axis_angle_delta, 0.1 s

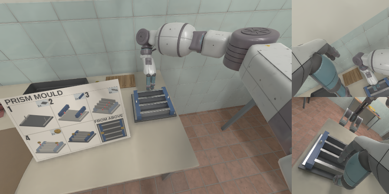R 716 -145 98, -2 1 -100, -99 16 2, 43, tips 21 26 153, 30 90 155, 6 90 154. L 665 -72 588, 0 0 -100, -100 0 0, 119, tips 22 14 152, 30 -130 154, 6 -130 154. Base. Head -11 49. Camera 203 -15 576, 65 -13 -75, -20 -98 0

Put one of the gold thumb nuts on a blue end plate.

right position: 1.6 -0.6 0.8; rotation: -0.09 -0.11 -0.99 8.1; gripper: 4.4; thumb: 0.0 -0.1 0.0; index: 0.0 0.0 0.0; middle: 0.0 0.0 0.0
left position: 0.0 0.0 0.0
base: 0.0 0.0 0.0
head: 0.0 0.1
